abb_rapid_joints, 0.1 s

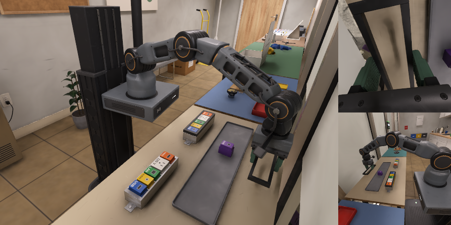R joints 21 63 50 0 66 76, 641 -217 63, 1 0 -100, -99 12 -1, 57. Torso joints 481. Base. Camera 567 -761 481, -37 79 -49, 90 44 2
MoveAbsJ [20.6,63.4,50.2,0.3,65.9,76.2], vmax, fine, tool0;
g_MoveTo 57.0;
Set_torso [480.8];
Set_base [0.0,0.0,0.0];

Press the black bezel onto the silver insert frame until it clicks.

MoveAbsJ [22.5,58.2,57.1,0.4,64.4,74.3], vmax, fine, tool0;
g_MoveTo 44.8;
